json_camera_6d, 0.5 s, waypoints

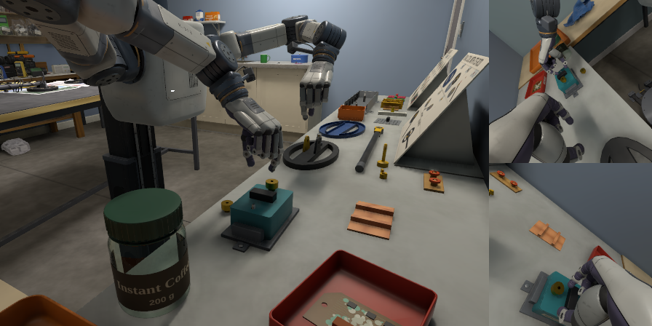R 36 0 660, 0 94 35, 84 20 -51, 21, tips 15 22 124, 15 72 126, 7 44 74, -10 40 66, -22 39 60. L 176 -138 869, 1 94 35, 47 -31 82, 21, tips 15 -22 124, 15 -72 125, 7 -43 74, -10 -41 66, -21 -39 60. Camera 354, -1 -93 -35
{"right": {"position": [0.036, 0.000, 0.660], "rotation": [0.548, -0.295, 0.783, 0.836, 0.195, -0.512], "gripper": 0.021, "thumb": [0.015, 0.022, 0.124], "index": [0.015, 0.072, 0.126], "middle": [0.007, 0.044, 0.074], "ring": [-0.010, 0.040, 0.066], "little": [-0.022, 0.039, 0.060]}, "left": {"position": [0.176, -0.138, 0.869], "rotation": [-0.883, -0.158, 0.443, 0.470, -0.315, 0.825], "gripper": 0.021, "thumb": [0.015, -0.022, 0.124], "index": [0.015, -0.072, 0.125], "middle": [0.007, -0.043, 0.074], "ring": [-0.010, -0.041, 0.066], "little": [-0.021, -0.039, 0.060]}}

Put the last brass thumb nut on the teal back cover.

{"right": {"position": [0.012, -0.003, 0.662], "rotation": [-0.290, -0.340, 0.895, 0.957, -0.109, 0.269], "gripper": 0.021, "thumb": [0.015, 0.021, 0.124], "index": [0.015, 0.071, 0.125], "middle": [0.007, 0.044, 0.074], "ring": [-0.010, 0.040, 0.066], "little": [-0.021, 0.039, 0.059]}, "left": {"position": [0.177, -0.138, 0.869], "rotation": [-0.883, -0.158, 0.443, 0.470, -0.315, 0.824], "gripper": 0.022, "thumb": [0.016, -0.021, 0.124], "index": [0.015, -0.072, 0.125], "middle": [0.007, -0.043, 0.074], "ring": [-0.010, -0.041, 0.065], "little": [-0.021, -0.039, 0.060]}}
